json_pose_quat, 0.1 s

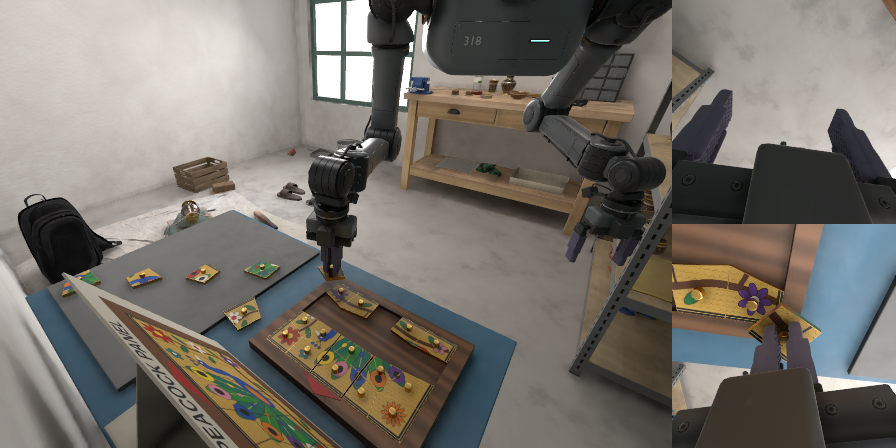R 347 -338 72, 0 0 -100, -19 -98 0, 11. L 200 276 53, 0 0 -100, 0 -100 0, 94. Base. Camera 902 -251 496, -86 -12 -49, -14 99 0
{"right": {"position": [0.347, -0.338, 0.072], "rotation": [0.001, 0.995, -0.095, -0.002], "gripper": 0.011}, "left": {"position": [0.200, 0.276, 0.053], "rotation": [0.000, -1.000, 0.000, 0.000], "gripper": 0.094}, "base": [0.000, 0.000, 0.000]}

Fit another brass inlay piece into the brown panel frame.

{"right": {"position": [0.371, -0.305, 0.072], "rotation": [0.001, 1.000, -0.019, -0.002], "gripper": 0.000}, "left": {"position": [0.200, 0.276, 0.052]}}
